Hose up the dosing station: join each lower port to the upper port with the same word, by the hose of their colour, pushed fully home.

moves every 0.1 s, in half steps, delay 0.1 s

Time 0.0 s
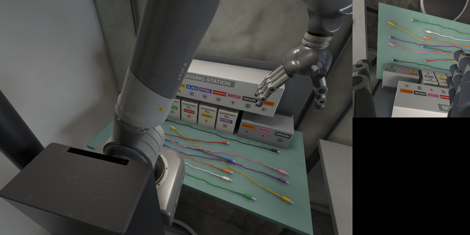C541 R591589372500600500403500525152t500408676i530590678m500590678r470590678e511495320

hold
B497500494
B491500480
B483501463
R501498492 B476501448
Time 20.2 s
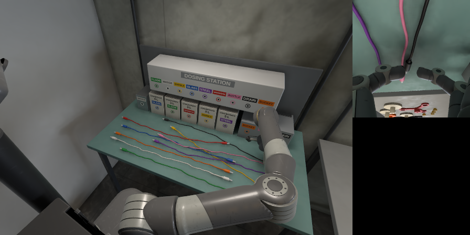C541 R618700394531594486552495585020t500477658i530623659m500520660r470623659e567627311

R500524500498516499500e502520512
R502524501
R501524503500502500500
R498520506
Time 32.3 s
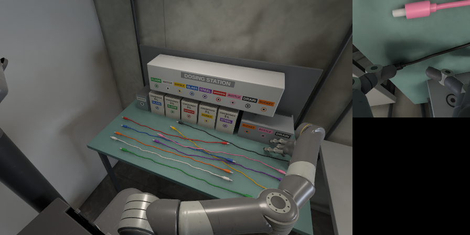C541 R648704398521594526430496571052t500462660i530624658m500537663r470624657e569640304

R500528500
R498526504
R500520506
Rt500498503
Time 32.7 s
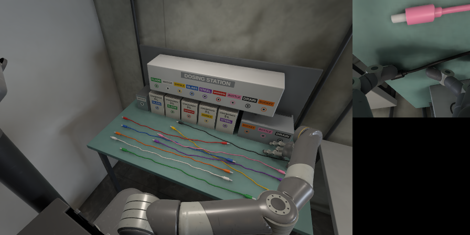C541 R648707397522594526430497572051t500463659i530624658m500537663r470624657e569641304

hold
R498506504t500503500m500495497
R498488504t500512499m500488497e501502503
R499468502m500488498
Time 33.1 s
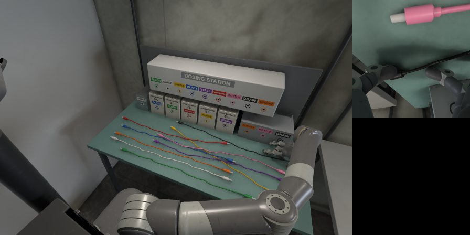C541 R648706398521594526430496571045t500465659i530624658m500532661r470624657e569641305

R498452499502496501500m500490499
R496450500502490501500t500508499
R494464504504484502500t500501499m500499499
R491476505506478502500t500507497i500499501m500489494r500497503
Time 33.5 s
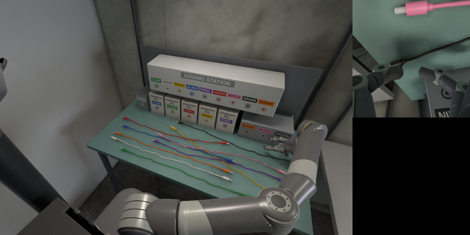C541 R647697398519594528426495567025t500475658i530624658m500523660r470624657e569637305

R488480504505472504500t500500501i500501499m500497500r500501500
R485482505505468504500t500500499i500500499m500497499r500500501e500502504
R484484508507466505500t500507497i500498502m500489496r500496503e501506509
R484486508506466507500t500501499i500501499m500499500r500499500e499506517
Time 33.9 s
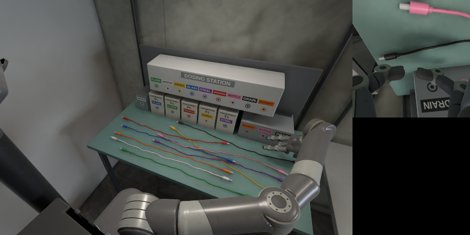C541 R644693400508593536412490546016t500477656i530621660m500517657r470623659e569637305

R486486507504468506500t500505499i500500499m500493498r500496503
R486490507505470504500t500498502i500504496m500508504r500504497
R489492506503474503500t500498502i500505496
R492496503501482503500i500503497
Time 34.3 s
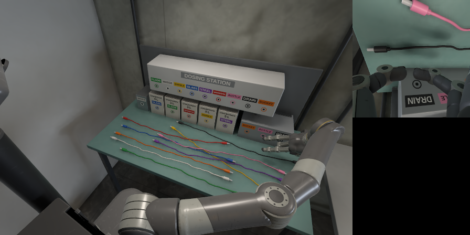C541 R641690401496592539404485524015t500479657i530620661m500517659r470624657e569636310

R495510507501490503500i500505496
R501526507
R504534510
R502534512
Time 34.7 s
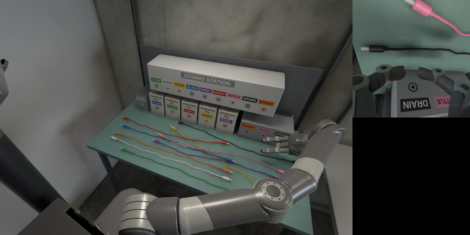C541 R640695403493592539403484520019t500478658i530624657m500520660r470625657e569639313

R502522505500500500500
hold
hold
hold
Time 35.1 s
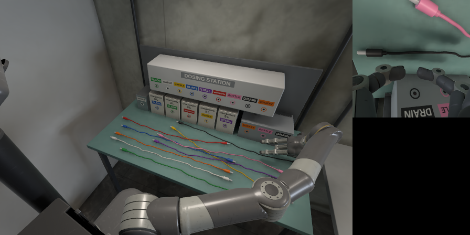C541 R641697403493592540403484520019t500478658i530625657m500520660r470625657e569640315

R501518509498498499500
R503538514
R503546514497500501500
R501538503496500500500
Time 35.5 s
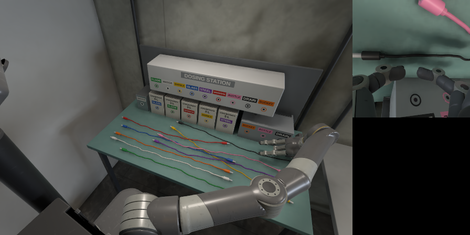C541 R641704406492592538403484519019t500478658i530625657m500520660r470625657e568643319

R495522491493498501500e499514508
R491508479488498502500
R488504467481498503500
R485502459477498503500
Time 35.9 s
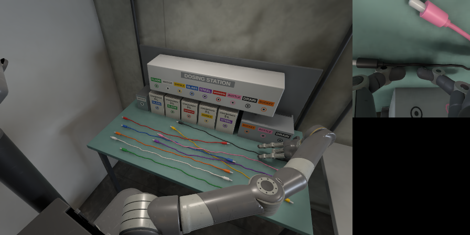C541 R639707401491595530403484519019t500478657i530625657m500520660r470625657e568643320

R481502457479496504500t500499501
R481500457481496505500
R486496462481498503500
R487490473486498503500t500499501
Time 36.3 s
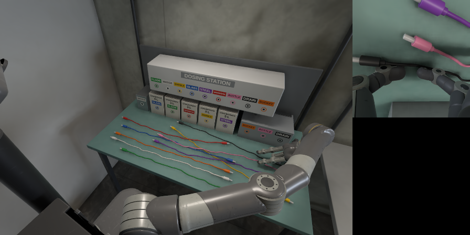C541 R636707392488598515403485519020t500477658i530625657m500520660r470625657e568638318

R493470486492500503500
R498456495
R498460499500508500500
R502474496501518498500
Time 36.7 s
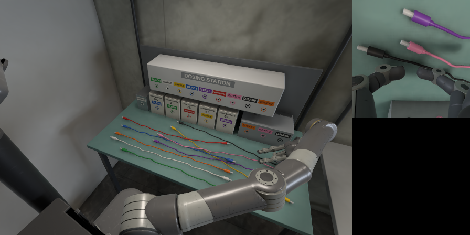C541 R635700390487598512404485522020t500477658i530625657m500520660r470625657e567633319

R503486493503526497500e507500462
R502492494503530497500
R503494493503534497500
R503494493504536495500
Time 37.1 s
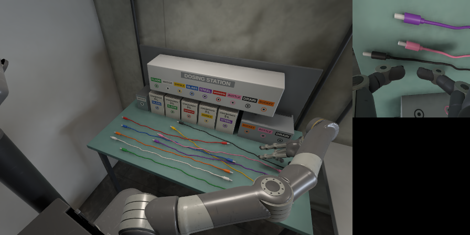C541 R635697389493598516411486543020t500477658i530625657m500520660r470625657e568633310

R504494491504536495500
R504494491504536495500
R503494493504534495500e501504461
R503494493502534494500e499506465
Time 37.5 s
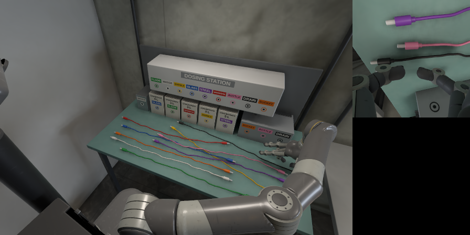C541 R636696387502598520425488566020t500477658i530625657m500520660r470625657e568633301

R504494491502536494500
R503496493502536494500
R502496494502534494500
R504496495502534496500
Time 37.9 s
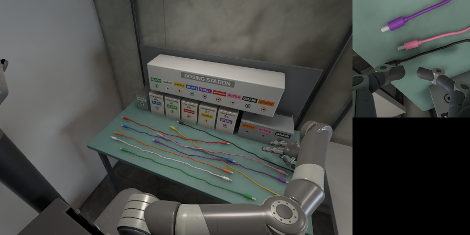C541 R637695385512597519446490583020t500477658i530625657m500520660r470625657e568632295

R506498496500532496500e498498490
R505500498500530494500
R504502500500530494500
R504502500500530496500
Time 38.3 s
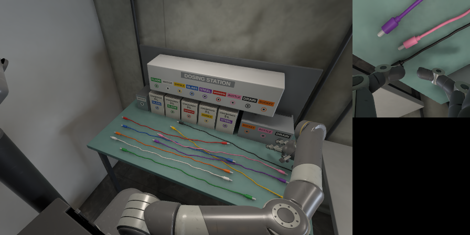C541 R639695384520597516468491594020t500477658i530625657m500520660r470625657e568631293

R504502500500528496500e503504508
R506502500498528495500
R506502500498528495500
R504500502498528495500
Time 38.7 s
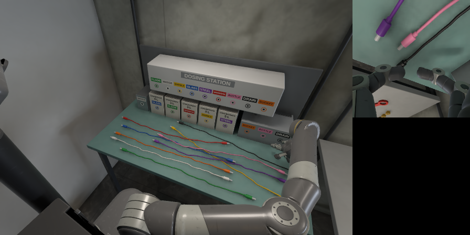C541 R640695384526596510489493599020t500477658i530625657m500520660r470625657e568631295

R504502500498530495500
R506504500497530497500
R506502502497528497500
R506502500498528495500e500500520
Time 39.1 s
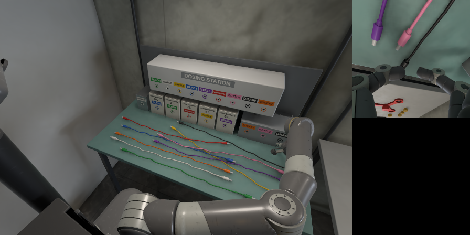C541 R642696384530595502512495599020t500477658i530625657m500520660r470625657e568629300

R504502500498528495500
R504502500497528497500
R504500500497522497500
R502500501499514497500
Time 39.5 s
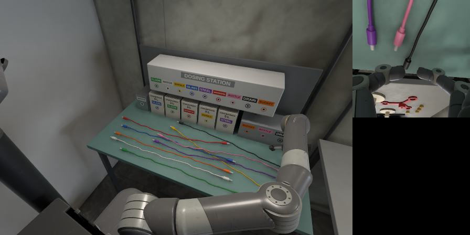C541 R643696384533594494531496595020t500477658i530625657m500520660r470625657e568628305

R503500499498508499500
hold
R499500502500500500500
hold
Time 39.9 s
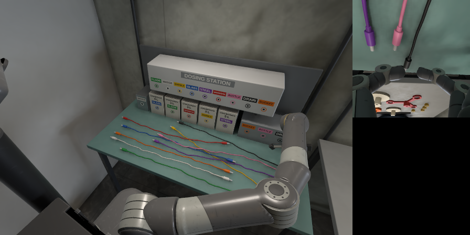C541 R643696384533594492535496594020t500477658i530625657m500520660r470625657e568628307

R498502499
R497510501500506500500
R499520502500512500500
R498526504500514500500e504522512
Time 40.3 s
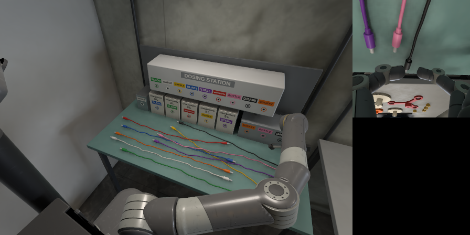C541 R643699384532594490539496592020t500477658i530625657m500520660r470625657e568629308

R499528502500516500500
R500530500500514500500
R499530502500510500500
R499524502500506500500
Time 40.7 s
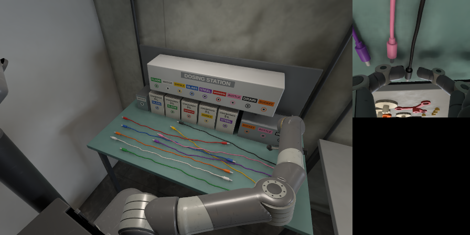C541 R643705385531594487549496587020t500477658i530625657m500520660r470625657e568634310

R500520500
hold
R498510499
hold
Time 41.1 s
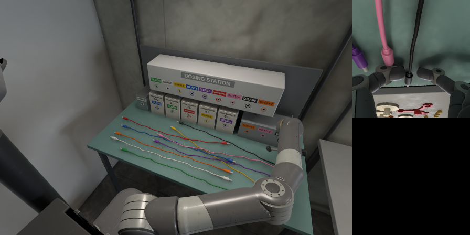C541 R643707384531594486549496587019t500478657i530625657m500520660r470625657e568634311

Rt500499501
Rt500503501m500496500
Rt500504501m500495500
Rt500504501
Rt500503501m500495500
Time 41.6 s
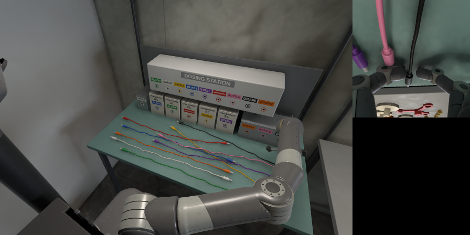C541 R643707384531594486549497587013t500481657i530625657m500517660r470625657e568634311

Rt500503501m500495500
Rt500503501m500495500
Rt500503500m500495500
Rt500504500m500495500
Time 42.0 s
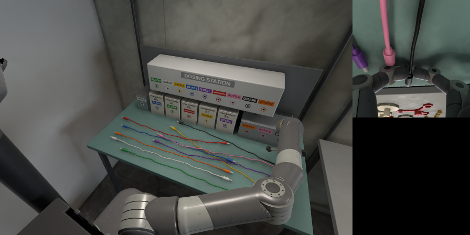C541 R643707384531594486549496587004t500485658i530625657m500511660r470625657e568634311

Rt500504500m500495500
Rt500499500m500495500
Rm500494500
Rt500508496i500497502m500488493r500498502
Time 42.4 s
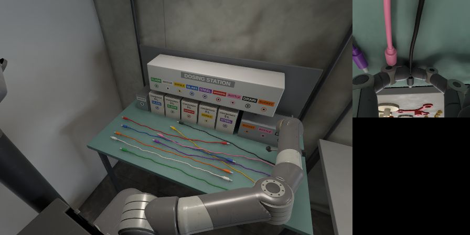C541 R643707384531594487549496587000t500485658i530625657m500508661r470625657e568634311

Rt500517490i500494505m500478483r500495505
Rt500523485i500493506m500470474r500491508
Ri500492506r500491507
Rm500469474r500492506
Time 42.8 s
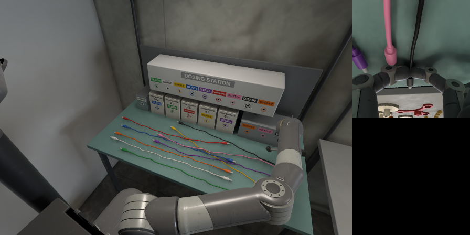C541 R643707385531594487549496587000t500486658i530623658m500507661r470620661e568635311

Ri500492506r500492506
Rr500492505
R498502499i500492506r500492505
R498484499
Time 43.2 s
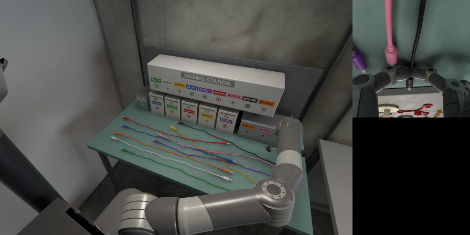C541 R643707385531594488549495587000t500487658i530621660m500508661r470608670e568635310

R501464498r500493504
R500454500t500520486i500492505m500470476r500493504
R500458500t500517489i500492505m500475481r500492504e495480502
R500476500t500514492i500492505m500479486r500492504e497492501
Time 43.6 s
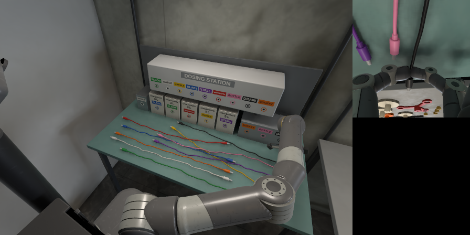C541 R643700385531594487549496587000t500487658i530612666m500508661r470601674e568630311

Rt500511494i500492505m500484489
Ri500492505
Ri500492504r500499500
Ri500492504
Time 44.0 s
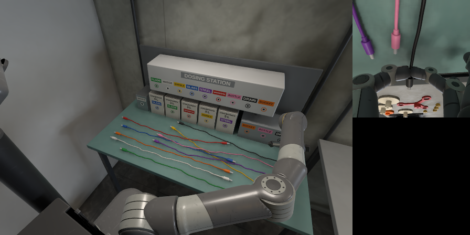C541 R643698385531594487549496587000t500487659i530602672m500508661r470594677e567629311

R500498500i500493504
R500486500500496500500
R497476501500492500500i500498501
R495478502502484501500
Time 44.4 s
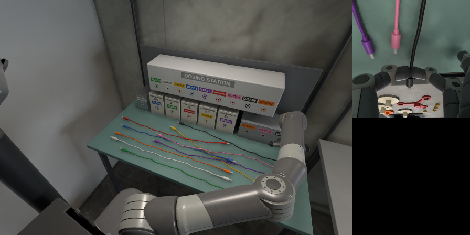C541 R643696385531594488547496588000t500487659i530595676m500508661r470594677e567628310

R494488504502476501500
R494490504501470503500t500513492m500481487e502502475
R491490505501466503500t500515491m500478485
R491492505501462503500t500516490m500476482
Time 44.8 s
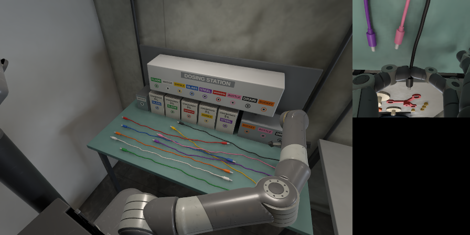C541 R641693386532595495529496595000t500487659i530594676m500508661r470594677e567627305

R491492505500462500500t500518488m500473479
R491492507502464501500t500520486m500470476
R491492507501464503500t500522485m500468473e501508477
R493494506501464503500
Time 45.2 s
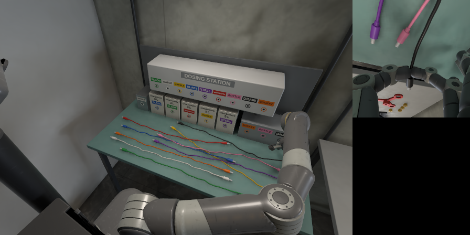C541 R639691387531595504501495600000t500487659i530594676m500508661r470594677e567627299

R491496505501464503500
R491494505499462502500m500467473
R491492507499462502500
R492494508501464503500e501506492
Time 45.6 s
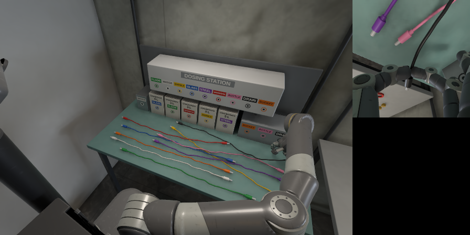C541 R637690389527595512472495596000t500488659i530594676m500508661r470594677e567627296

R493494506500464504500e500508494
R491496505499464502500e502504496
R490496509499464502500e501504498
R492496510499464502500e501504503
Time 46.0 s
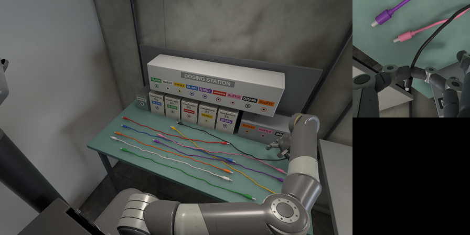C541 R635689391521596519446495584000t500488659i530594676m500508661r470594677e567628295

R494496508499462502500e501502507
R492496508499462502500e501504507
R492496510499464502500
R494498510497464501500
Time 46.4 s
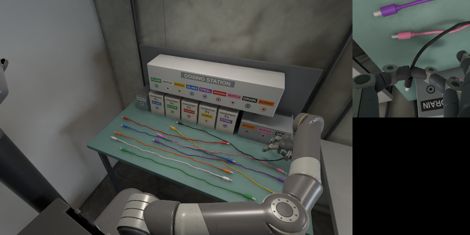C541 R634688393513596523424495565000t500488659i530594676m500508661r470594677e567629297

R494500510497464501500
R494500515499464502500
R499504517500468500500
R506514528498474499500
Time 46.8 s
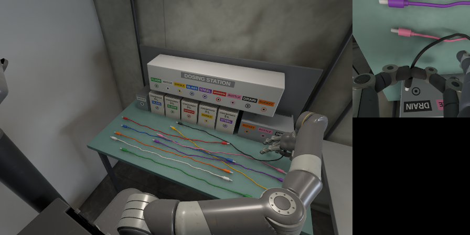C541 R632688395506597525409494542000t500488659i530594676m500508661r470594677e568629302

R508524538498482499500e504522554
R512528540500490500500
R511526531500496500500t500520485i500499500m500469475
R508514518t500517488i500496502m500473480r500496501
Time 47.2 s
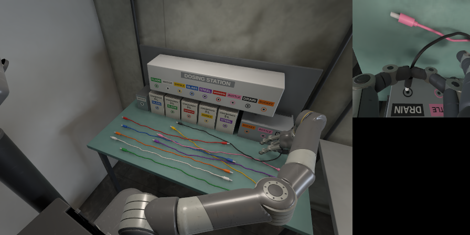C541 R634693403502597525405494531000t500488659i530594676m500508661r470594677e568633313

Rt500514491i500495502m500478485r500495502
Rt500511493i500497502m500482488r500497501
Ri500501500r500501500
Rm500482488
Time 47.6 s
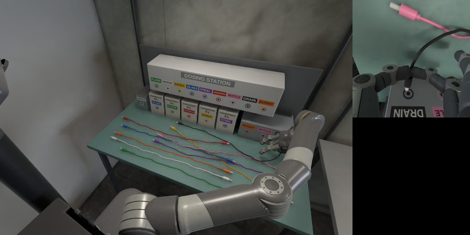C541 R635695405503597525405495531000t500488659i530591678m500508662r470590678e568633314

Ri500503499r500503499
Ri500502499r500502499
R499496508
R500492520i500501499
R502496522
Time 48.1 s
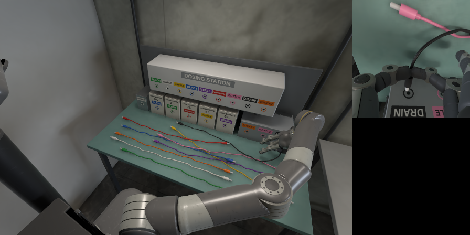C541 R635694406503597525405495531000t500488659i530593677m500508662r470594677e568633316

R502504520
R505508515
R505508515
R504500512
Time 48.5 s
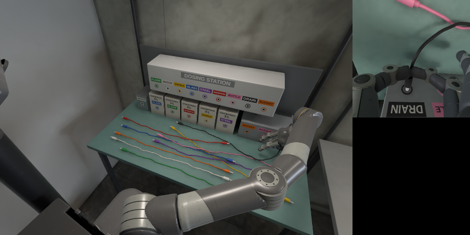C541 R636695410503597525405495531000t500488659i530594676m500508662r470594677e567634322

R502490510
R501488507t500512492m500481487r500501500
R502494510t500514490i500501500m500477484
R501498509500498500500t500516489m500474481
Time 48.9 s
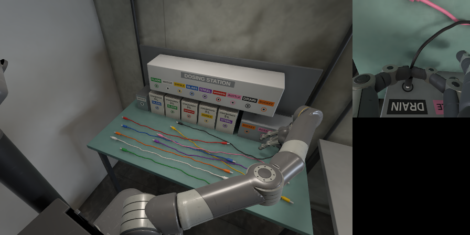C541 R637694411503597524405495531000t500488659i530594676m500508662r470595677e566633324

R499498508t500518487m500472478
Rt500520486m500469476
Rt500521484m500467473
R498500510
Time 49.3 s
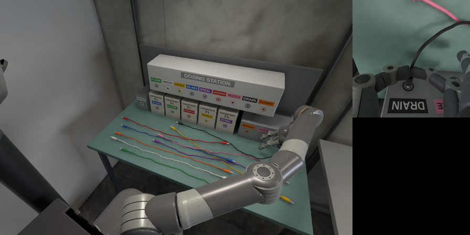C541 R637693411502597524405495531000t500488659i530595676m500508662r470595677e566633325

R498500514
R500502520
R502500522
R498502530
